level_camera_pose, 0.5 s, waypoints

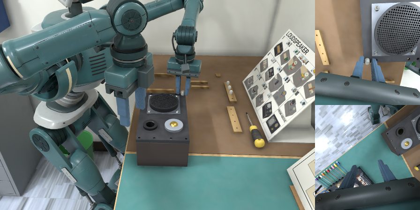R -53 347 476, 0 100 1, 42 -1 91, 56. L 93 526 850, 0 100 -1, -96 0 29, 20. Base. Camera 656, 0 57 82, 100 0 0
R487587369500600501542499591056 L523632462500600499404500529020 B500500500

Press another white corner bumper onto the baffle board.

L527626465500600500404500528021
